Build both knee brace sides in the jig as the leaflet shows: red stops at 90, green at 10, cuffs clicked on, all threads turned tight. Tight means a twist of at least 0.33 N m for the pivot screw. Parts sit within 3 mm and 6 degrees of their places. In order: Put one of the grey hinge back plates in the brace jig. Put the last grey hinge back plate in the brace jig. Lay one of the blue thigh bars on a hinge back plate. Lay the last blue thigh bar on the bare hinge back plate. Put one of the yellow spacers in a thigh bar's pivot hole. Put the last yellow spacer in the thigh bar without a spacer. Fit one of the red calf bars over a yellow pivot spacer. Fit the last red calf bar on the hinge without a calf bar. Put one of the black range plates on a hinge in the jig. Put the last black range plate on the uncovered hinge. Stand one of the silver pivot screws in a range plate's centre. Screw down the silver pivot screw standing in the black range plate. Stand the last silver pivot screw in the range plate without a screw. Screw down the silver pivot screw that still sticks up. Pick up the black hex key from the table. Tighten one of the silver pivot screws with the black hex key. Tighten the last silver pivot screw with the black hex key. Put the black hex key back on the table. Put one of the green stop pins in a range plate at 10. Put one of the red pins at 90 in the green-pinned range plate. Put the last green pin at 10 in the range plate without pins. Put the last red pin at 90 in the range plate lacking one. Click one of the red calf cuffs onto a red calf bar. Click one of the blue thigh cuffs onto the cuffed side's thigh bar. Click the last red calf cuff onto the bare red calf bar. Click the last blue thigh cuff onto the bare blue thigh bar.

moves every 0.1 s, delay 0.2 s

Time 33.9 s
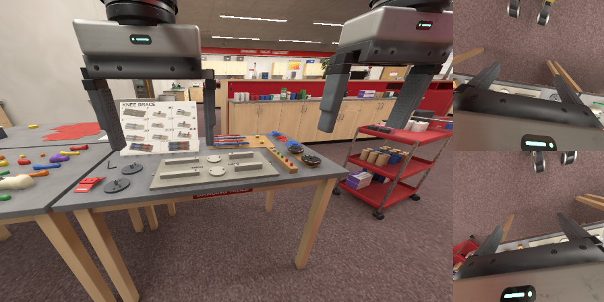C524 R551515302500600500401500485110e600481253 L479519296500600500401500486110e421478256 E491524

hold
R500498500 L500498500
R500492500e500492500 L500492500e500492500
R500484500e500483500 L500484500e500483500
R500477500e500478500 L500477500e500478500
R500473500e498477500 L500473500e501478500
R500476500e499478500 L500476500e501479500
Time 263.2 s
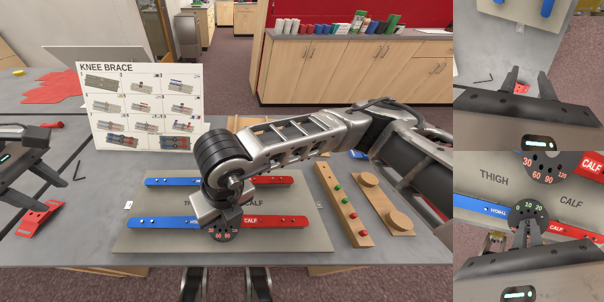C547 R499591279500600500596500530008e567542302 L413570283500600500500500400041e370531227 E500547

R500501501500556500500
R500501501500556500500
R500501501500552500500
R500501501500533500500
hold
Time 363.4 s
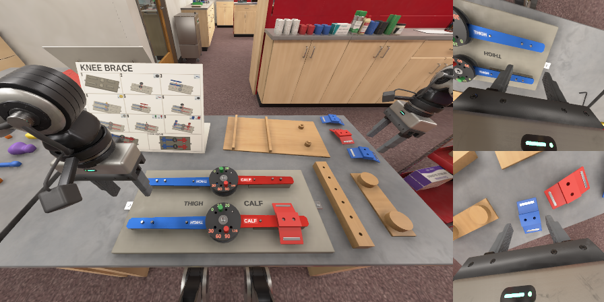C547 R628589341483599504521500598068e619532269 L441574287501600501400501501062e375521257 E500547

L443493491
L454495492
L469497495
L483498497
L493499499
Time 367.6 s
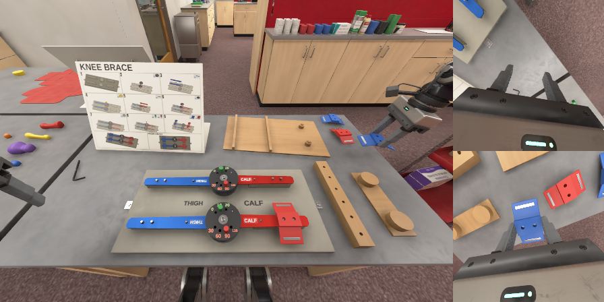C547 R626579341483598504520499598051e620528267 L398571273501600500428500431062e375532205 E500547

R445495480500484498500 L488499493500484500500e505496490
R441499479500483499500 L495500497500493500500e502501494
R440501479500483499500 Le501500500
R439501479500482499500
R438501478500482500500 L500500501500500500500
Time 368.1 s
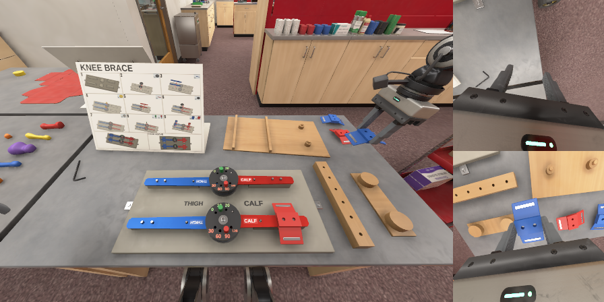C547 R599573331487599500493499600051e624527261 L390570268500600500457500410062e377530199 E500547

R439501478500482500500
R439500479499482500500
R439501479499482500500
R439501478499482500500
R439500478499482500500e477497532 Le500499500
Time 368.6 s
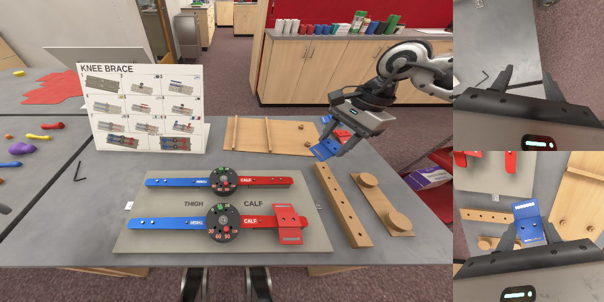C547 R566574319489599497460499592051e619529269 L390571268500600500457500410062e377531199 E500547

R439500478499483500500
R440500479500483500500
R440500479500482500500
R440499479499482500500
R440499478499483500500e449495532
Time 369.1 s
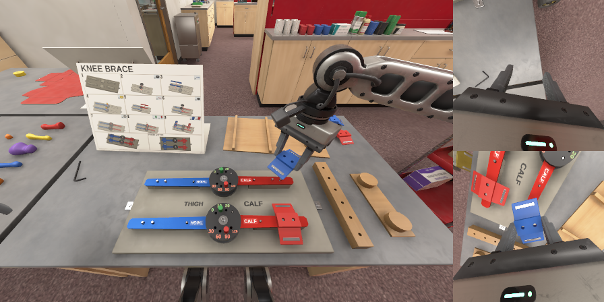C547 R533575308492599493432500574051e602528288 L390571268500600500457500410062e377530199 E500547

R441500478499483501500
R441500478499483501500
R440500479498483501500
R440500479498482501500
R440500478499482501500
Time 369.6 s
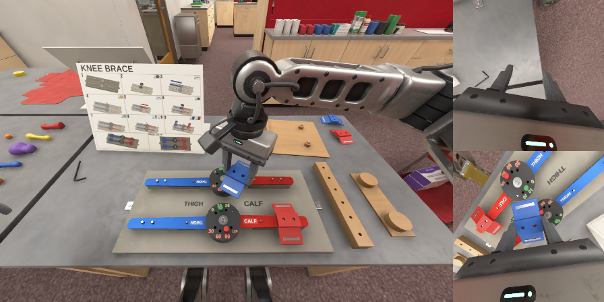C547 R501574296496599488412502548051e571527303 L390571268500600500457500410062e377530199 E500547

R440499478499483502500
R440499479499483502500
R442501480498483502500
R448509482498485502500
R457518486499488502500
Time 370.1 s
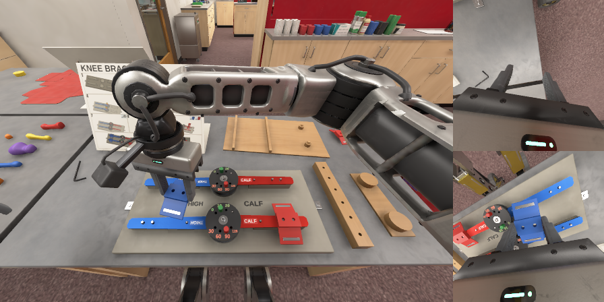C547 R468574284499599484401501516051e536527302 L390571268500600500457500410062e377530199 E500547

R474529492500492501500
R489536497
R497532501
R500521501500500501500
R500509501
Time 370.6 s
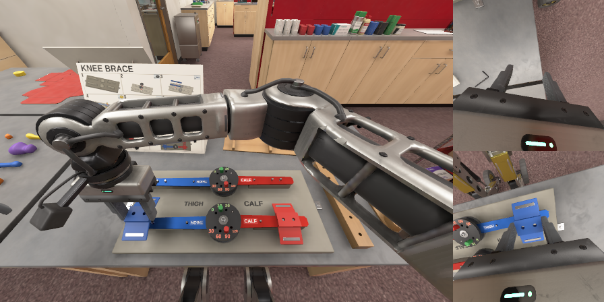C547 R452588278500598483400501500051e523534297 L390571268500600500457500410062e377530199 E500547

hold
hold
R500500500
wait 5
R501503499499499499500
R501506498
R501505499
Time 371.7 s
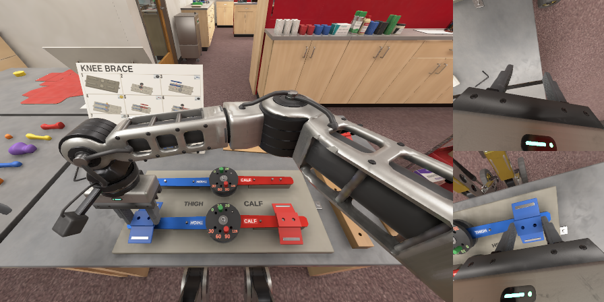C547 R452592278500598483400500500051e524536297 L390571268500600500457500410062e377530199 E500547

R500503500
R500503500
R500503500
hold
hold
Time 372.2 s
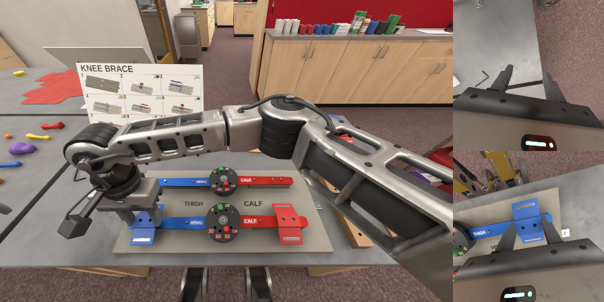C547 R452594278501598482400501499051e523537297 L390571268500600500457500410062e377530199 E500547

hold
R500503500
R500506500
hold
hold
R500506500
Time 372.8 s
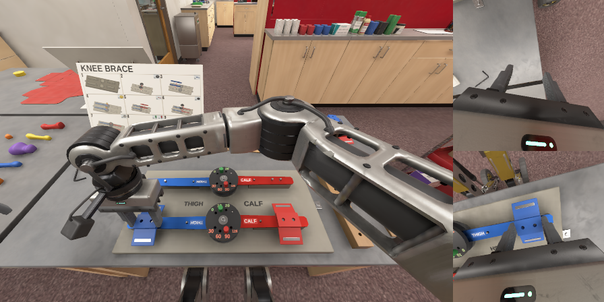C547 R452595278501598482400500499051e523537297 L390571268500600500457500410062e377530199 E500547

R500508500
R500511500
R500513500
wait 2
R500506500
R500501500
R500498500
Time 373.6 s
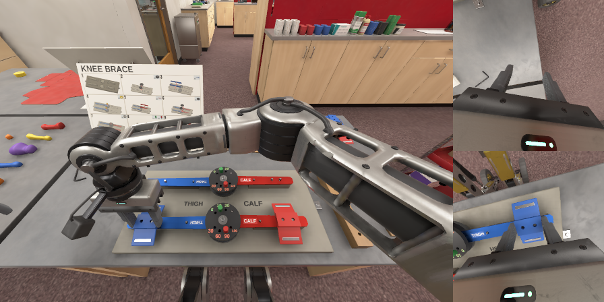C547 R452595278501598482400500499051e523537297 L390571268500600500457500410062e377530199 E500547

R500496500
hold
hold
hold
hold
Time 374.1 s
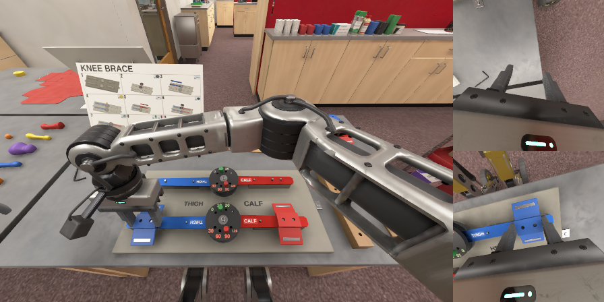C547 R452594278500598482400500499051e524537297 L390571268500600500457500410062e377531199 E500547

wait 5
R501501500
R501503500
R500503500
R500501500
hold
hold
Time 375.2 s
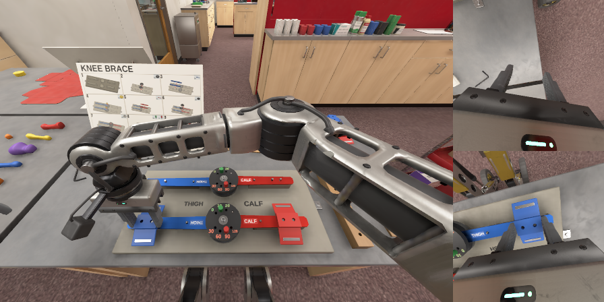C547 R452595278501598482400500499051e523537297 L390571268500600500457500410062e377530199 E500547

hold
R500500500500500500511
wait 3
R500499500
R500497500
R500489500
R500478500
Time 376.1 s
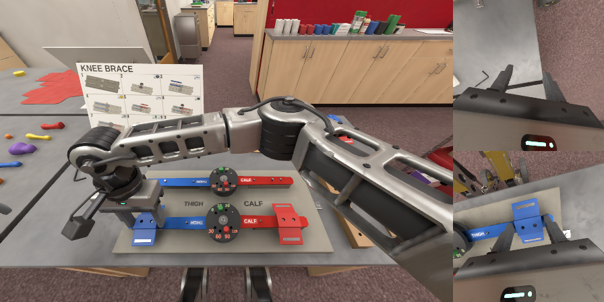C547 R452595278501598482400500499062e524537297 L390571268500600500457500410062e377530199 E500547

R500472500
R500473500
R500481500
R500491500
hold
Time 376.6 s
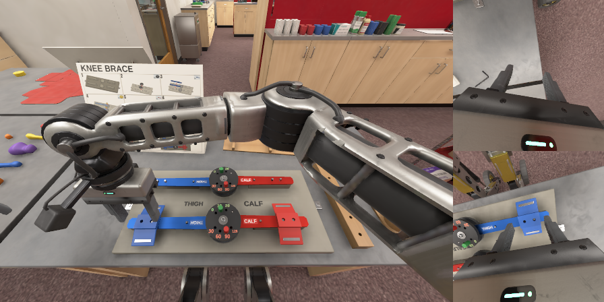C547 R452583278500598482400500499062e524531297 L390571268500600500457500410062e377530199 E500547

hold
hold
B504500500
B515500500
B526500500
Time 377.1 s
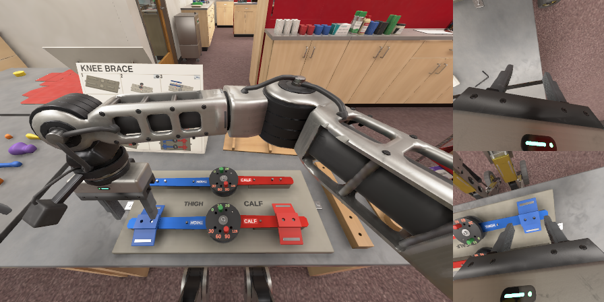C547 R452582278501598482400500499062e523530298 L390571268500600500457500410062e377531199 E500547

B529500500
B519500500
hold
hold
hold
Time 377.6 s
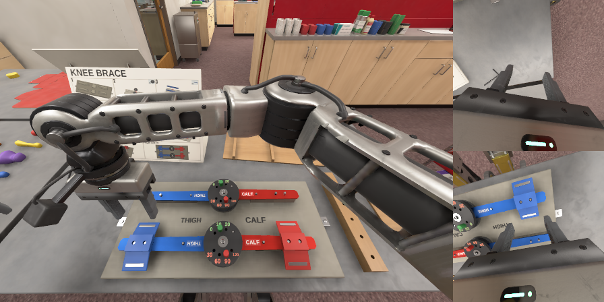C547 R452582278501598481400500499062e524530297 L390571268500600500457500410062e377530199 E500547

hold
R500500500
hold
hold
R501500501500501500506
R506500503500503499500
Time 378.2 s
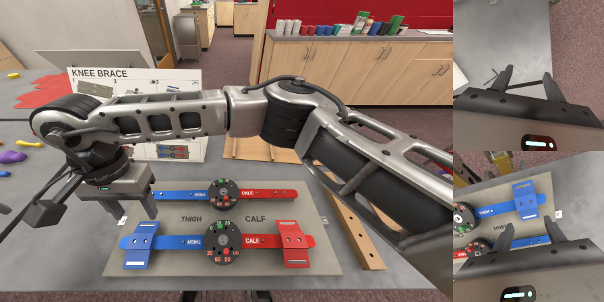C547 R452582278501598482400500499062e523530297 L390571268500600500457500410062e377530199 E500547

R514500506501507499500
R527500513502513498500
R539500519502519497500
R549501524503525496500
R555501526503528496500
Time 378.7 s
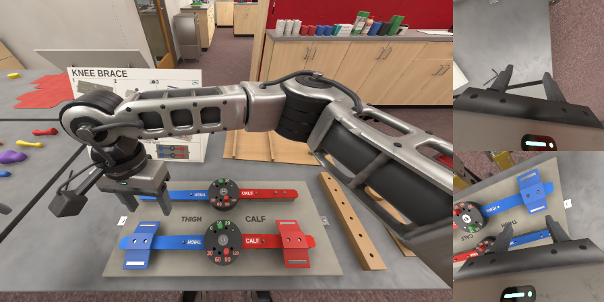C547 R463582283500599484402503519068e535530302 L390571268500600500457500410062e377530199 E500547

R557500527503529496500
R557500528503529496500
R558500528503529496500
R558500527503529497500
R558500527503529497500
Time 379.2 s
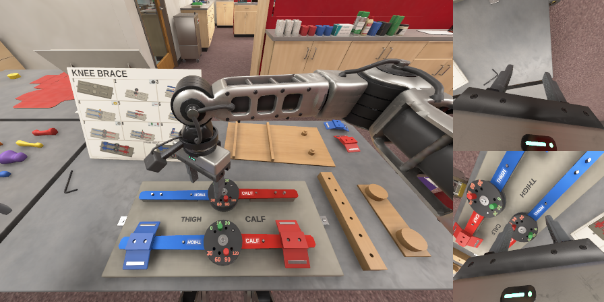C547 R494582298499600490426506567068e567527304 L390571268500600500457500410062e377530199 E500547

R557500528503530498500
R557500528503530498500
R558500527503529498500
R557500527504529499500
R557500528504529499500
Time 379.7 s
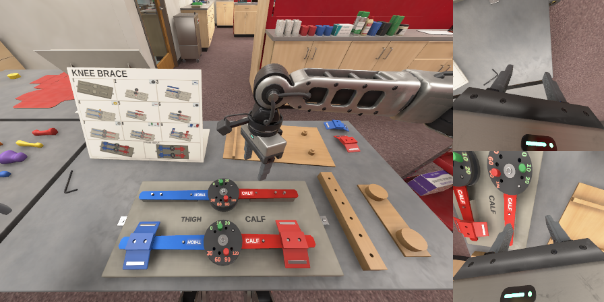C547 R526582313499600496474503596068e595526293 L390571268500600500457500410062e377530199 E500547

R557500528503529500500
R557500527503529500500
R558500527503529500500e523497475
R557500528503529501500
R557500528503529502500
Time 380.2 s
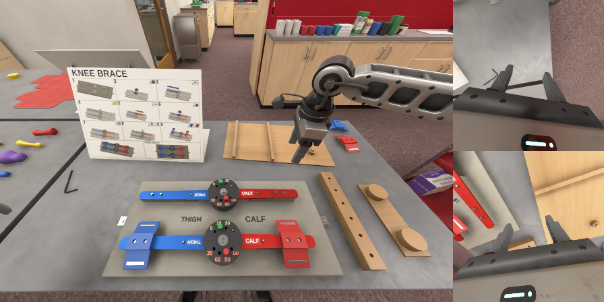C547 R557582328499600503529497596068e612526279 L390571268500600500457500410062e377530199 E500547

R557500527504529502500
R558500527503529502500
R557500527503530502500
R557500528503529502500
R557500528503529503500
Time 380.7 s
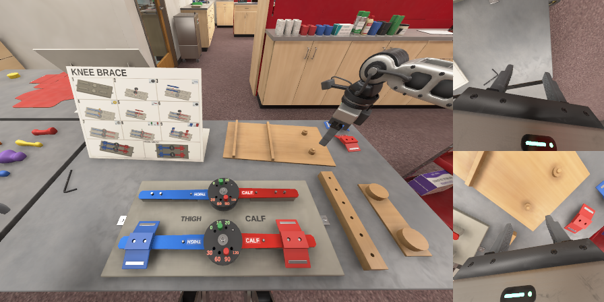C547 R589581343498600510576495565068e618527271 L390570268500600500457500410062e377531199 E500547

R556501527504529504500
R553503526504527503500e492500512
R542509521502521503500e489501514
R529516515502515502500
R515518509501508500500
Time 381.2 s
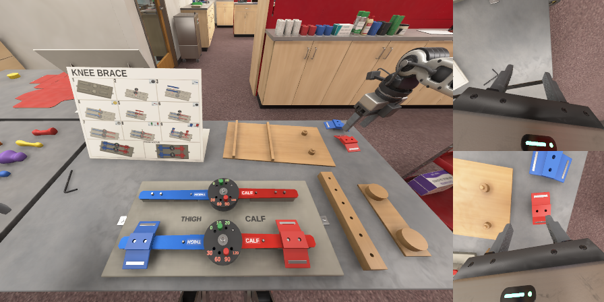C547 R618584356497599516598500520068e615529276 L390571268500600500457500410062e377531199 E500547

R505514504501503500500
R500507502
hold
hold
hold
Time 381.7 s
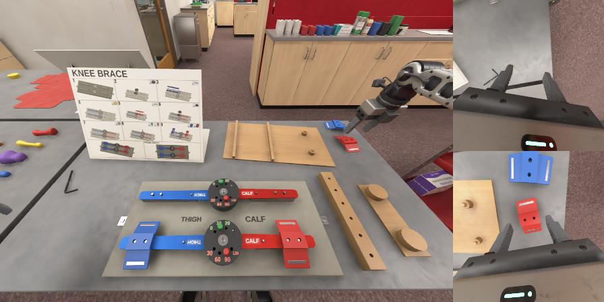C547 R622590358498598517599500512068e613531278 L390571268500600500457500410062e377530199 E500547

R500500500
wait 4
R500505500
R500512500
R500521500500501500500
R500527500
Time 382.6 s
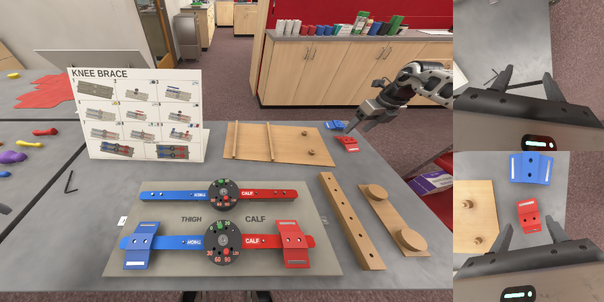C547 R622591358498598517599500512068e613532278 L390571268500600500457500410062e377530199 E500547

R500523500
R500515500
R500507500
hold
hold
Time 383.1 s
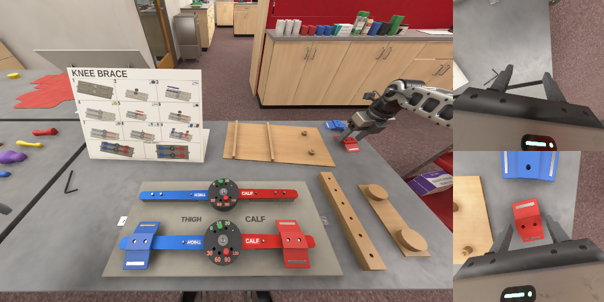C547 R622602358498599517599500512068e612536279 L390571268500600500457500410062e377530199 E500547

R500500500500500500460
R500500500500500500460
R500500500500500500460
R500500500500500500490
R500500500500500500490
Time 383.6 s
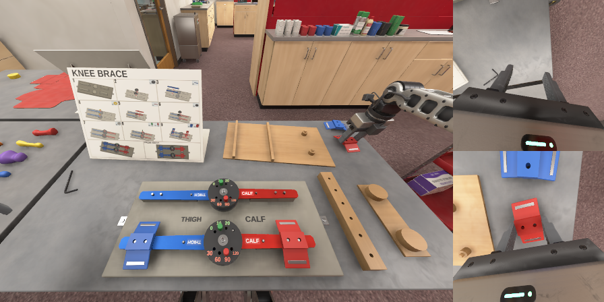C547 R622602358498598517599500512051e612536279 L390571268500600500457500410062e377530199 E500547

R500500500500500500490
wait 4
R500498500
R500493500
R500483500
R500474499500498500500
R495469496499490498500
R489470492498479496500
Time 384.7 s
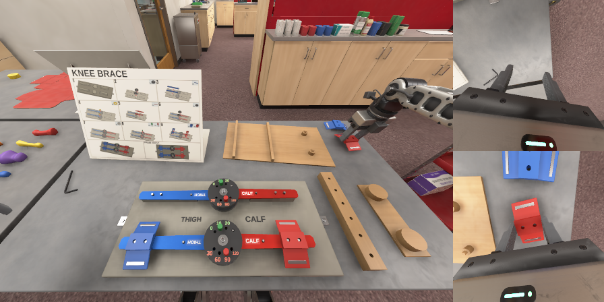C547 R622597358498598517599500512051e613533278 L390571268500600500457500410062e377530199 E500547

R482481487496467495500
R478493483495458494500
R474499481495453495500
R473499480495452496500
R472500479495452497500
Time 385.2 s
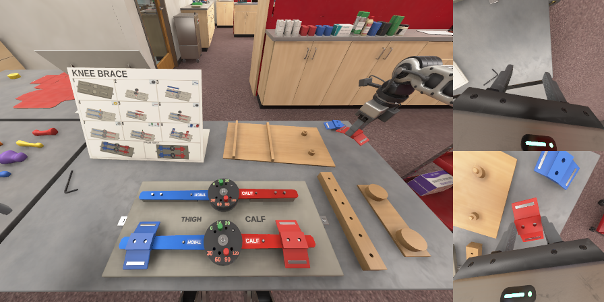C547 R613587352499599511577494563051e616530273 L390571268500600500457500410062e377530199 E500547

R471500479495452497500e504495496
R469500477494452498500
R468500476494452500500
R466501475494453501500
R464500474495454501500
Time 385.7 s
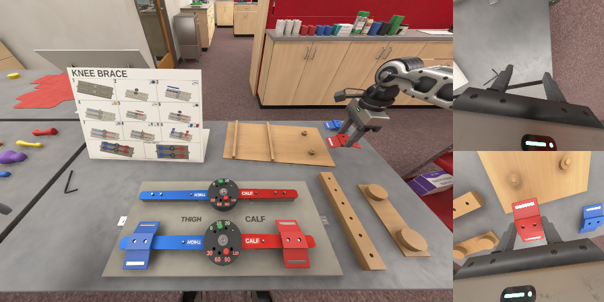C547 R597586340500600500496500600051e618528271 L390571268500600500457500410062e377530199 E500547

R462500473495455502500
R460500471495456503500
R457500469495458504500
R455500468495461504500e495499508
R453500467495466505500e492497512
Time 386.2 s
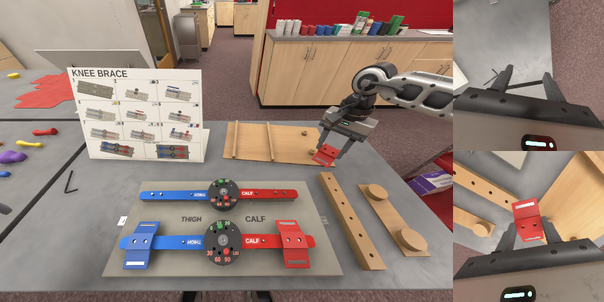C547 R577587325500600491422506562051e618529272 L390571268500600500457500410062e377530199 E500547

R451500466496470505500e488500515
R450500465497476504500
R450500465497482503500
R457504470498488502500
R466507476499494501500
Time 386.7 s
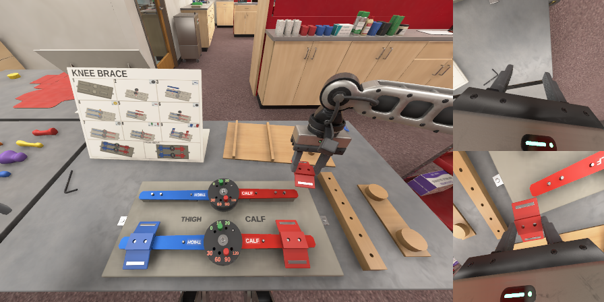C547 R550587307500599484400502509051e611529280 L390571268500600500457500410062e377530199 E500547

R479508485499498501500
R489507492
R495504497
hold
hold
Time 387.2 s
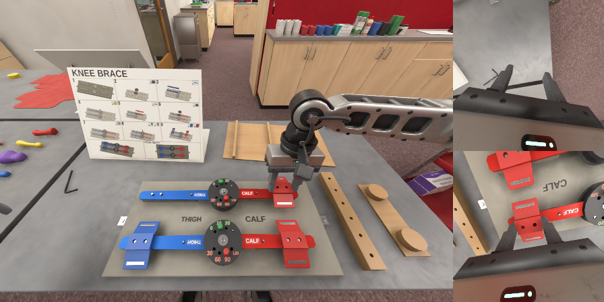C547 R537590297500598482400500500051e605532286 L390571268500600500457500410062e377530199 E500547

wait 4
R501500500500499500500
hold
R500500500501500500500
R500501499503501499500
R501502498504500499500
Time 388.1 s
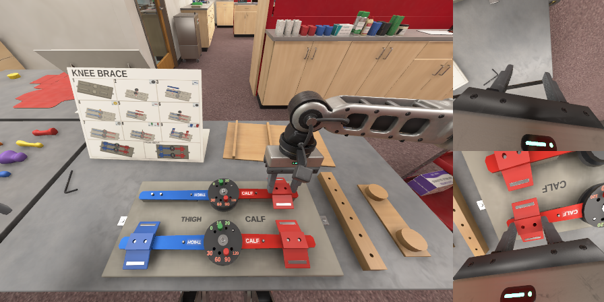C547 R537590297500598482400500500051e606532285 L390571268500600500457500410062e377530199 E500547

R501502498502500500500
R500503499
R500504500
R500505500
hold
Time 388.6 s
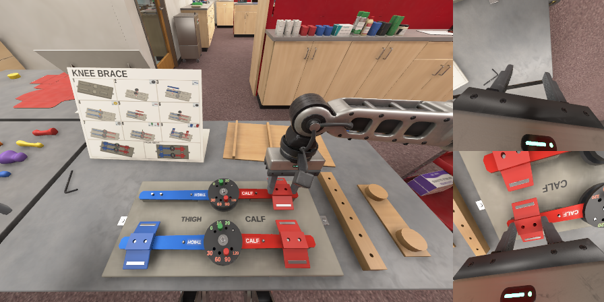C547 R537590297500599486400500500051e606532285 L390571268500600500457500410062e377531199 E500547

hold
R500502500
R500500500
R500499500
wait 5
R500499499
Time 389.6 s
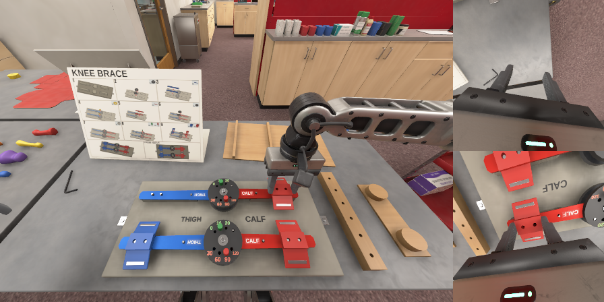C547 R537590297501599486400501500051e606532285 L390571268500600500457500410062e377530199 E500547

hold
R500499500
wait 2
R500501500
R499502500
R499502500
R500502500
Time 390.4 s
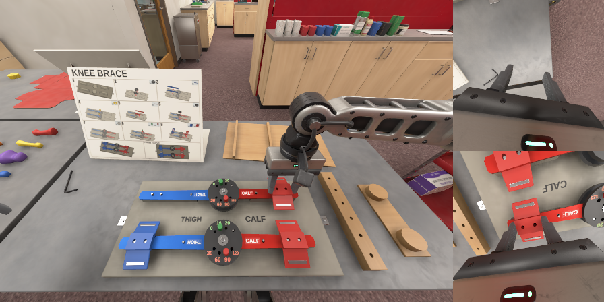C547 R537590297501599486400501500051e606532285 L390571268500600500457500410062e377530199 E500547

R500503500
R500504500
hold
hold
hold
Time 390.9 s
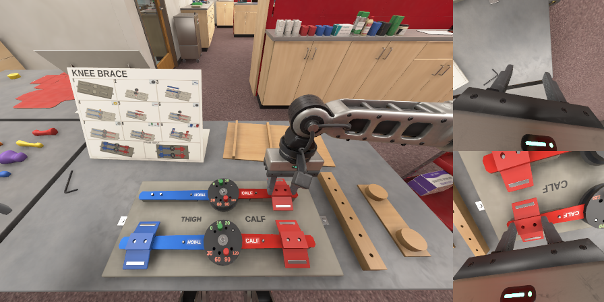C547 R537592297501599486400501500051e606532285 L390571268500600500457500410062e377530199 E500547

R500503500
R500505500
R500504500
hold
hold
hold
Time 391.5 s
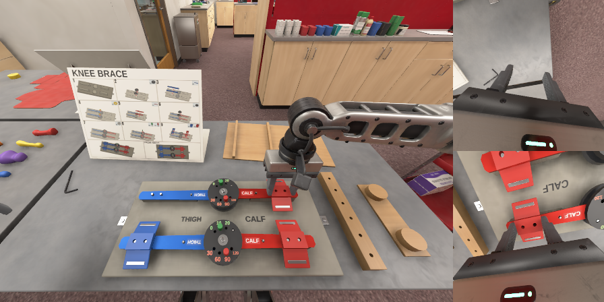C547 R537592297501599486400501500051e606533285 L390571268500600500457500410062e377530199 E500547

R500506500
R500509500
R500511500
R500513500
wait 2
R500506500e500500500
R500501500e500497500
